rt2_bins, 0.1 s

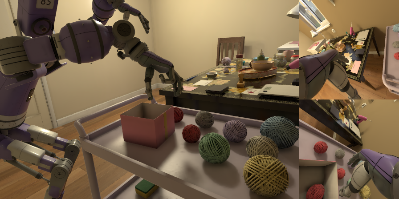R 659 -430 864, 5 -37 -93, 98 22 -3, 74, tips 15 2 125, 24 91 125, 6 92 126, -10 40 66. L 600 -7 1069, 0 0 -100, -100 0 0, 96, tips 15 12 123, 21 -106 124, 4 -106 125, -13 -107 122. Camera 573 -1052 1041, 6 95 -29, 99 -9 -9

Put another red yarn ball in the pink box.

0 141 120 122 132 127 125 57 128 128 128 128 128 128 128 128 128 128 128 128 128 128 128 128 128 128 0 128 128 128 128 128 128 128 128 128 128 128 128
